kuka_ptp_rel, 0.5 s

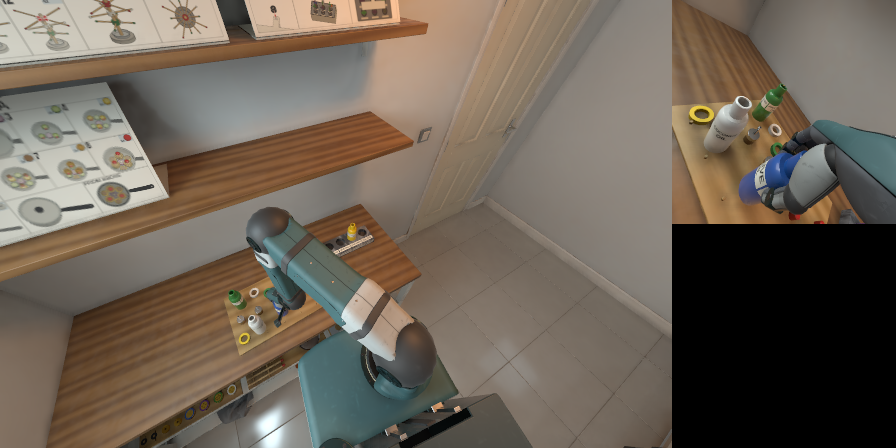R joints -33 66 119 -43 0, 422 256 134, 0 0 -100, 84 55 0, 43, tips 15 17 124, 22 75 125, 4 76 125. Torso joints 931. Base. Camera 13 149 1059, 61 -21 -76, -33 -94 0

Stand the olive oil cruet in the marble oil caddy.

PTP_REL {A1 15.17, A2 -4.12, A3 5.21, A4 -1.02, A5 0.30}
GRIP(27.8)
